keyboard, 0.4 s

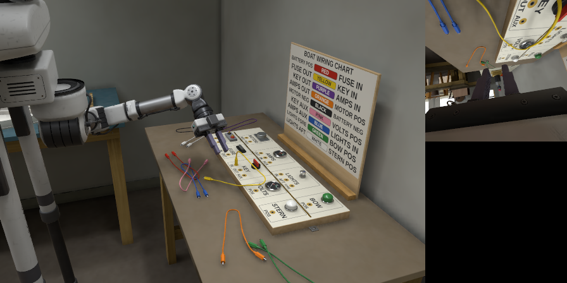R 22 559 1100, 41 64 -65, 84 0 54, 23. Base. Camera 700, 0 43 90, 100 1 0

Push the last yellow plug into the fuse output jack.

B -9 -14 0.0
